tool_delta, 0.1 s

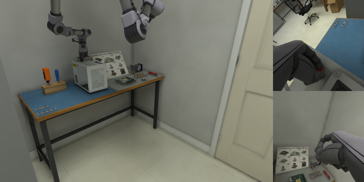R 33 22 1319, -43 79 43, 2 -47 88, 0, tips 33 78 95, 26 110 121, 5 40 64, -11 38 58, -27 36 55. L -496 328 1521, -10 99 13, -27 -16 95, 6, tips 15 -35 124, 21 -57 125, 5 -55 124, -12 -43 55, -28 -40 51. Base. Camera 1353, 0 38 92, 100 -1 0

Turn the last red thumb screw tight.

R500500500t500500500i500500500m500500500r500500500l500499501 L500499499500501500498t500500500r500501500l500500500 B500500500
